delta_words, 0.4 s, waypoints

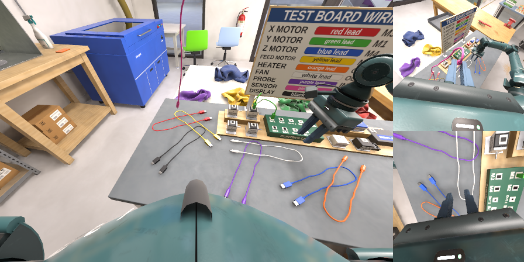R 349 326 285, -15 99 -1, 1 1 100, 28. L -43 -90 329, 78 52 35, 40 1 -92, 11. Base. Head 0 47. Camera 469, 0 73 68, 100 0 0

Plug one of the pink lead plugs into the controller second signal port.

R right 1 down 1 away 1 tipright 1 L right 95 up 18 near 89 tipaway 4 cw 19 tipright 19 close 11 B500500500 E501500
